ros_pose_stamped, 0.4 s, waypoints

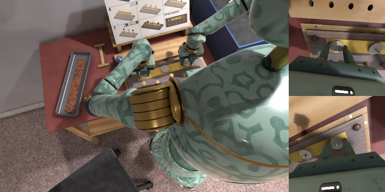R 394 -32 37, 1 0 -100, -10 -99 0, 40. L 377 210 37, -1 1 -100, -10 -99 -1, 40. Base. Camera -84 284 865, 38 -6 -92, -22 -98 -3
right_pose: {position: {x: 0.3944, y: -0.0316, z: 0.0371}, orientation: {x: -0.999, y: 0.052, z: -0.003, w: 0.002}}
right_gripper: {position: 0.0401}
left_pose: {position: {x: 0.3767, y: 0.2095, z: 0.0372}, orientation: {x: -0.999, y: 0.051, z: 0.004, w: 0.003}}
left_gripper: {position: 0.0401}
base: {forward: 0.0000, left: 0.0000, turn_left: 0.000}

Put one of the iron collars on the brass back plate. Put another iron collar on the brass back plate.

right_pose: {position: {x: 0.3950, y: -0.0314, z: 0.0395}, orientation: {x: -0.999, y: 0.052, z: -0.003, w: 0.002}}
right_gripper: {position: 0.0541}
left_pose: {position: {x: 0.3770, y: 0.2094, z: 0.0394}, orientation: {x: -0.999, y: 0.051, z: 0.003, w: 0.003}}
left_gripper: {position: 0.0542}
base: {forward: -0.0001, left: 0.0000, turn_left: 0.000}
